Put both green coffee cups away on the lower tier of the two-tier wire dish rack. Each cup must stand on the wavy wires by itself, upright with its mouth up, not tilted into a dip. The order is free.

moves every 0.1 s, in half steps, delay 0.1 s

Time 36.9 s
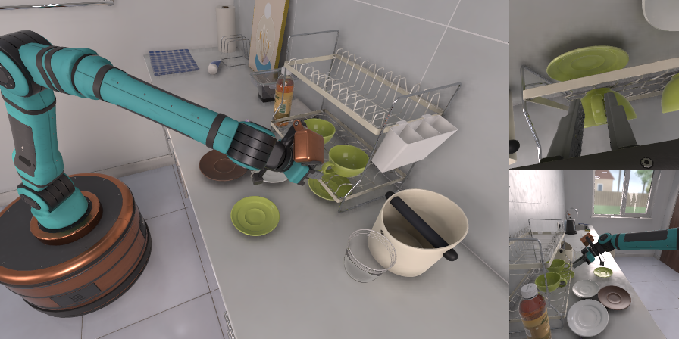C542 R546613372574560532460500592021

R489540491497500506500
R511544503499500504500
R527540510
R531534514
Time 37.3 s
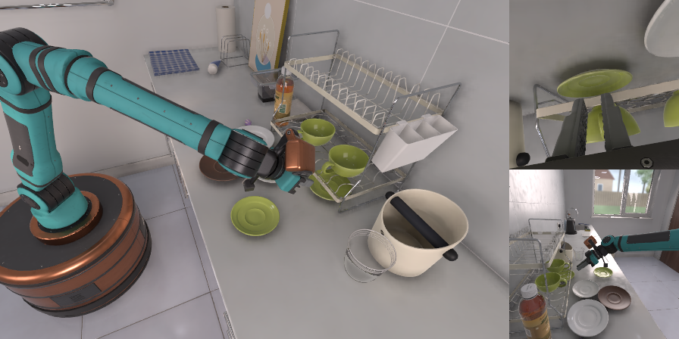C542 R543619369572563531461500592016

R530528513
R527522513
R523518512
R518516510
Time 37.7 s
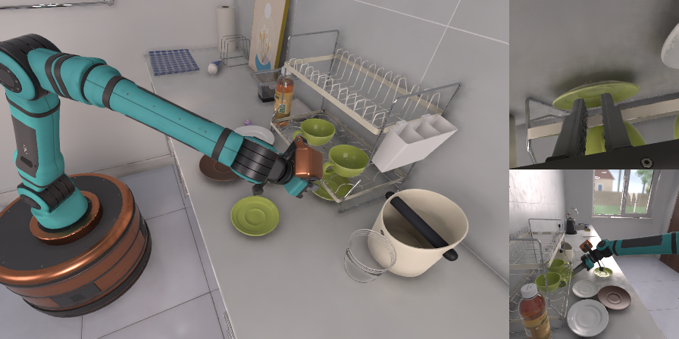C542 R548625372571563530461500592016

R515512507
R511506506
R506502503
hold
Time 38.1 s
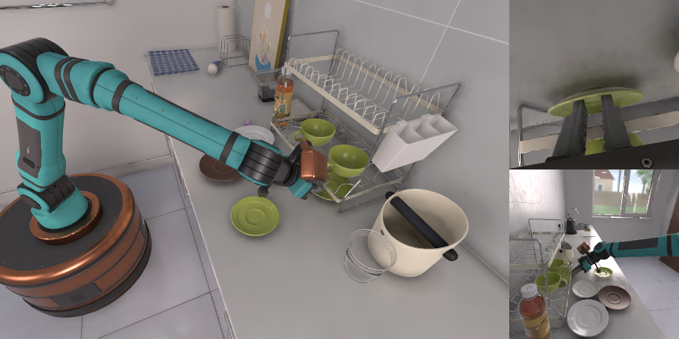C542 R551628373571563530461500592016

hold
hold
R492498497
R486498494
R479498490
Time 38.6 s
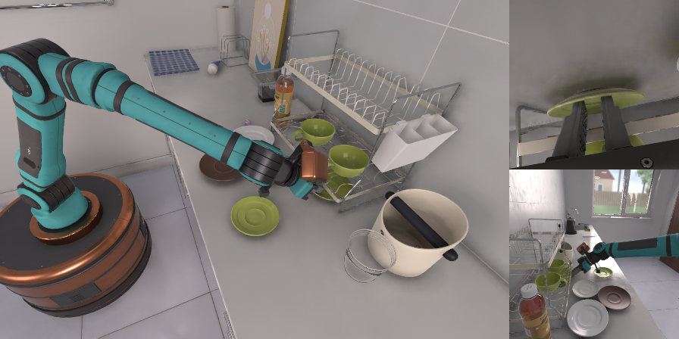C542 R551628373571563530461500592016

R473498487
R466498483
R461498480
R455498477
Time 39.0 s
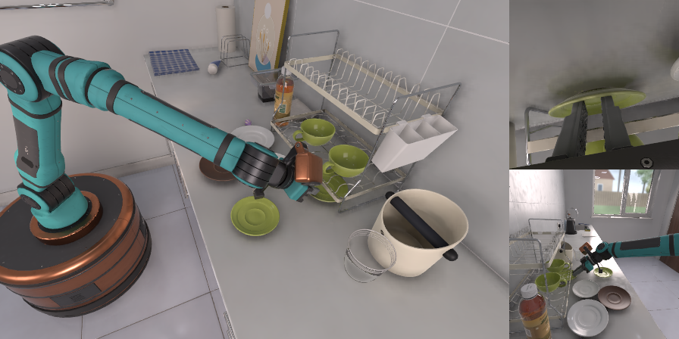C542 R547628371571563530461500592016

R449498474
R446498471
R446498471
R451498473
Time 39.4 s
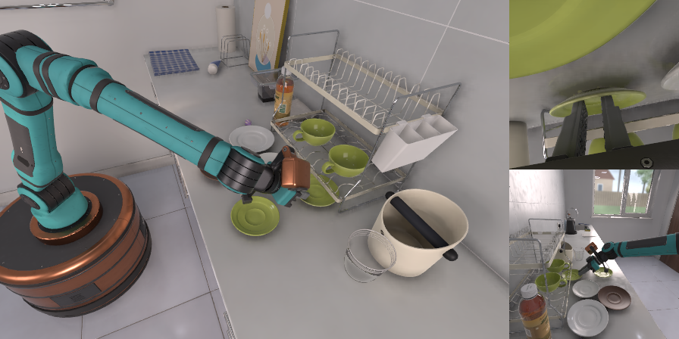C542 R540628367572563530461500592016

R454498476
R459498478
R465500484
R470496487499500501500
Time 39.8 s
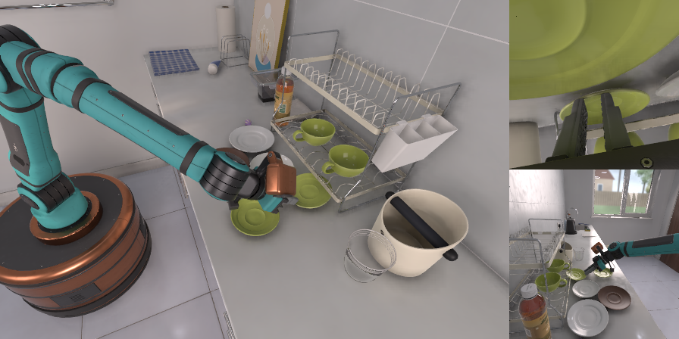C542 R532629362572563530461500592016

R476496490
R485496493
hold
hold
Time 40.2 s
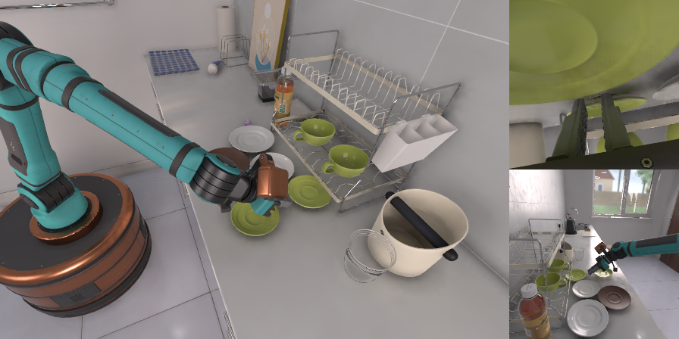C542 R528628360571563530461500592016

hold
R499498501
hold
hold
R500498503
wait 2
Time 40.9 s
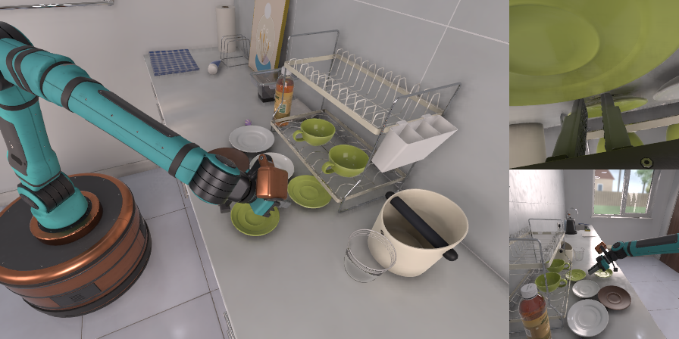C542 R528629360571564530461500592016

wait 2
R504484504
R513472510
R524474519
R534486526
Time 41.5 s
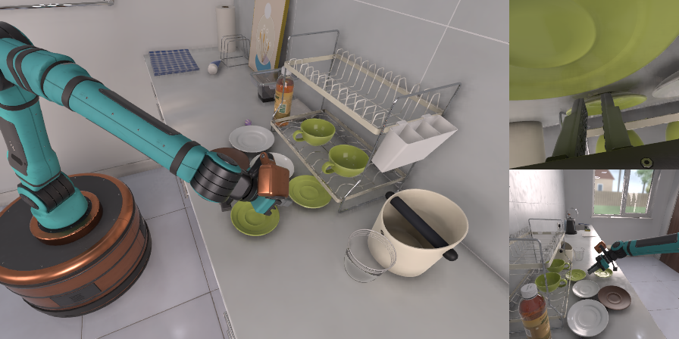C542 R529627361571564530461500592016

R537502526
R532512521
R522514517
R514512509
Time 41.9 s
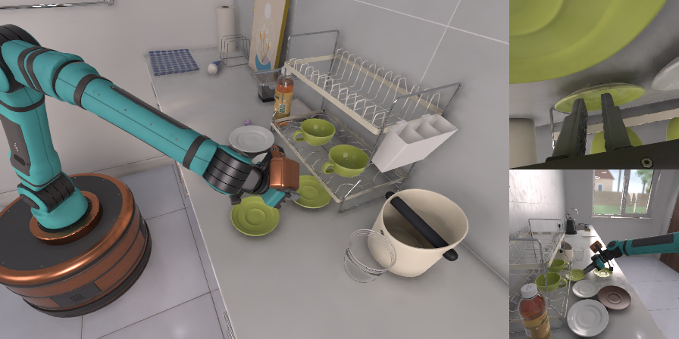C542 R534627365571564530461500592016

R503508503
R493502496
R483498489
R478498483
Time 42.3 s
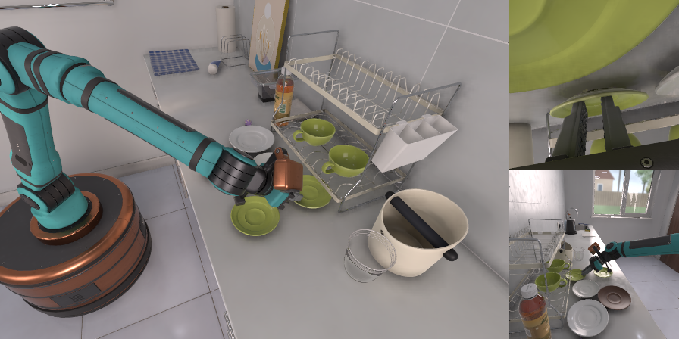C542 R536629366571564530461500592016

R472498480
R470498479
R469498480
R472498480
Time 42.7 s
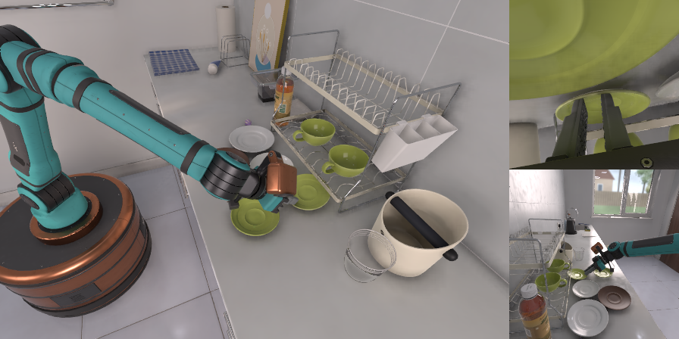C542 R532629362571563530461500592016

R476498484
R480498489
R487498493
hold
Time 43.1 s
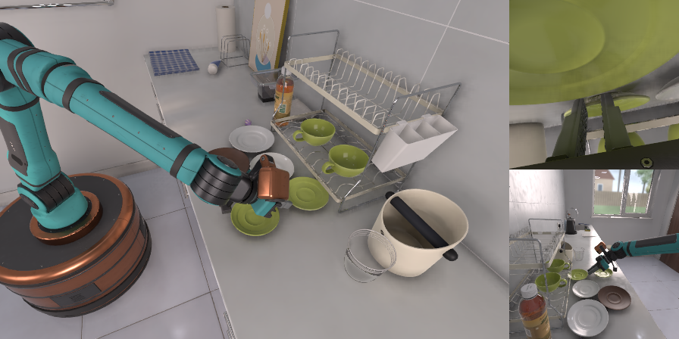C542 R528629359571563530461500592016

hold
hold
R492478500
R483458494500500500524
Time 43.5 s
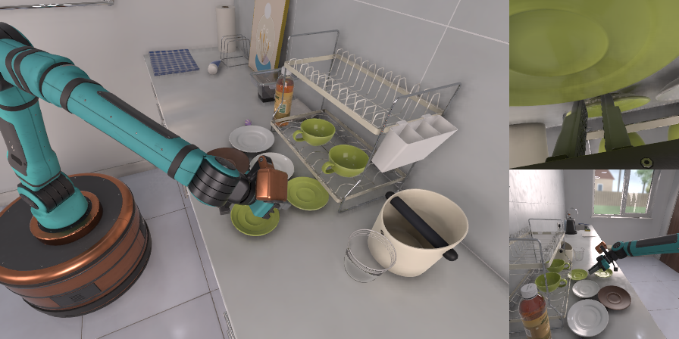C542 R527629359571564530461500592016

R472436491
R463422486500500500540
R456412484500500500540
R452406480500500500540
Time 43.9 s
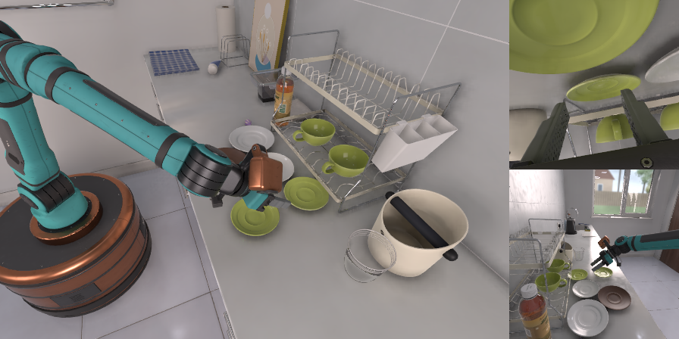C542 R523618357571564530461500592067

R451406481500500500533
R452414483
R458428486
R465442487
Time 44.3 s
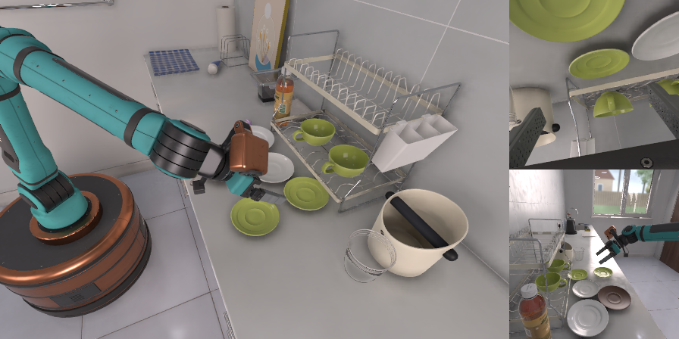C542 R515603354571564530461500592110

R477462491
hold
hold
hold
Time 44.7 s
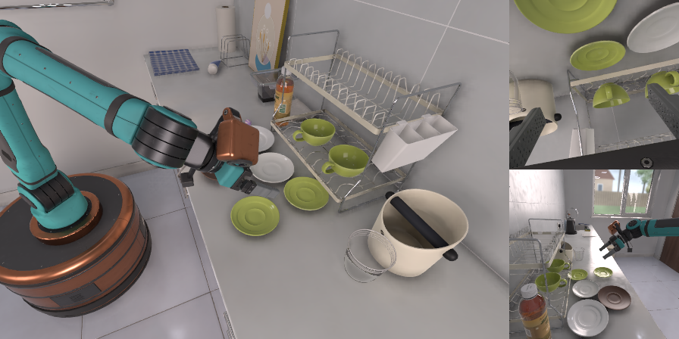C542 R511597352571564530461500592110

hold
hold
hold
hold
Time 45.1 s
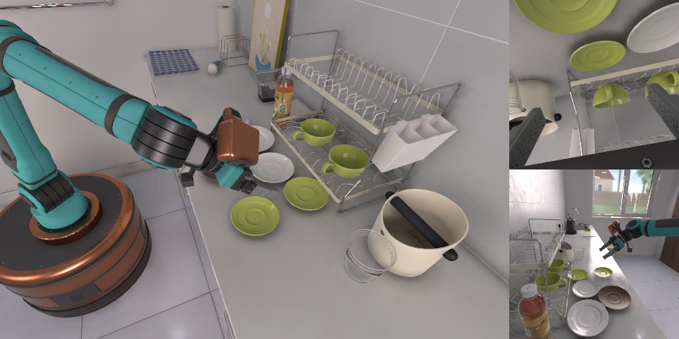C542 R511597352571564530461500592110

hold
hold
hold
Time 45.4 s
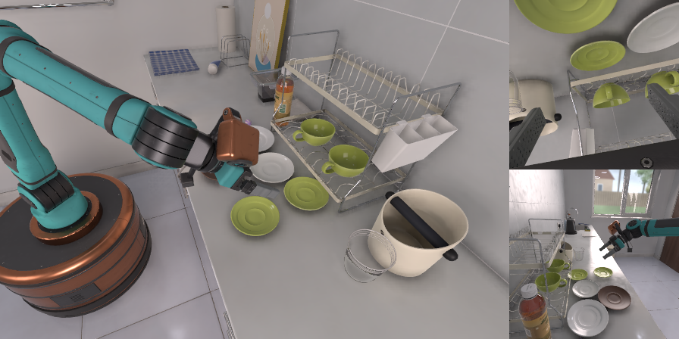C542 R511597352571564530461500592110

hold
hold
hold
hold
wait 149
done
